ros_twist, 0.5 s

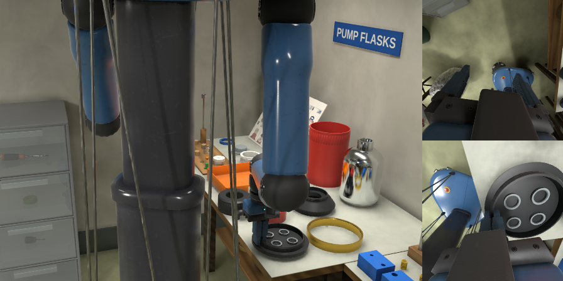R 264 -175 26, 0 0 -100, 50 -87 0, 7. L 538 369 227, 0 0 -100, 0 -100 0, 94. Base. Camera -929 -258 735, 93 18 -33, 19 -98 2

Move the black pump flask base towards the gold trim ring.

right_twist: {linear: {x: 0.001, y: 0.000, z: -0.016}, angular: {x: 0.00, y: 0.00, z: 0.00}}
right_gripper: {position: 0.000}
left_twist: {linear: {x: 0.000, y: 0.000, z: 0.000}, angular: {x: 0.00, y: 0.00, z: 0.00}}
left_gripper: {position: 0.094}
cmd_vel: {linear: {x: 0.000, y: 0.000}, angular: {z: 0.000}}
